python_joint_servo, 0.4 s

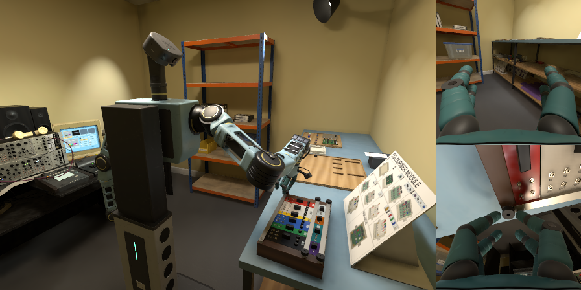R joints -50 50 49 115 79 -91 -168, 278 -467 934, 8 24 -97, -95 31 0, 23, tips 18 -19 131, 19 20 131, -19 19 131, -19 -19 131. L joints -9 34 -80 37 48 96 89, 205 260 733, 83 -54 10, -55 -84 4, 112, tips 19 66 131, 19 -66 131, -19 -66 131, -19 66 131. Torso joints 767. Base. Camera -649 -614 1401, 85 43 -28, 45 -89 -2
right.servo_j([-0.871, 0.877, 0.862, 2.012, 1.385, -1.580, -2.933])
right.gripper.move(0.023)
right.move_thumb(0.018, -0.019, 0.131)
right.move_index(0.019, 0.020, 0.131)
right.move_middle(-0.019, 0.019, 0.131)
right.move_ring(-0.019, -0.019, 0.131)
left.servo_j([-0.152, 0.593, -1.389, 0.646, 0.835, 1.680, 1.549])
left.gripper.move(0.112)
left.move_thumb(0.019, 0.066, 0.131)
left.move_index(0.019, -0.066, 0.131)
left.move_middle(-0.019, -0.066, 0.131)
left.move_ring(-0.019, 0.066, 0.131)
torso.move(0.767)
base.move(0.000, 0.000, 0.000)

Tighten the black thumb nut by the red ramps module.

right.servo_j([-1.060, 0.988, 0.926, 1.999, 1.495, -1.463, -3.011])
right.move_ring(-0.019, -0.018, 0.131)
left.servo_j([-0.151, 0.591, -1.389, 0.641, 0.835, 1.681, 1.550])
